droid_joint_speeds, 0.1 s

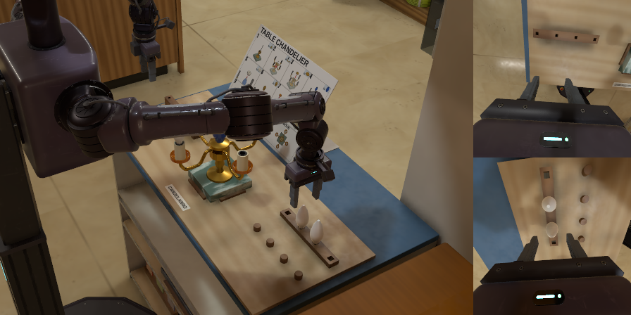R joints 104 37 -130 77 -61 18 -139, 564 -293 937, 0 1 -100, -100 1 0, 58. L joints 130 69 -138 112 -76 9 -51, 420 363 1010, 0 0 -100, 1 -100 0, 52. Torso joints 794. Base. Camera -199 -1228 2022, 40 67 -62, 86 -50 1

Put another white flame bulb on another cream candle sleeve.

[-0.20, -0.01, 0.14, -0.11, -0.01, -0.10, -0.11, 0.48, -0.02, -0.01, 0.00, -0.01, 0.02, -0.01, 0.00, 0.53, 0.006, 0.000, 0.000, 0.00]
